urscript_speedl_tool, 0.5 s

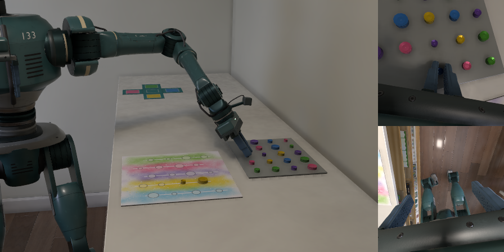R -446 229 880, 0 100 0, -90 0 -44, 110. L 179 486 1169, 56 82 -15, -26 0 -97, 12. Base. Camera 510, 0 33 95, 100 0 0

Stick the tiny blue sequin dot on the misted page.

speedl(in_tool([0.000, 0.000, 0.000, 0.00, 0.00, 0.00]), a=5) # right
rq_move(0) # right
speedl(in_tool([0.011, 0.030, -0.048, 0.00, 0.00, 0.00]), a=5) # left
rq_move(236) # left
set_base([0.000, 0.000, 0.000])
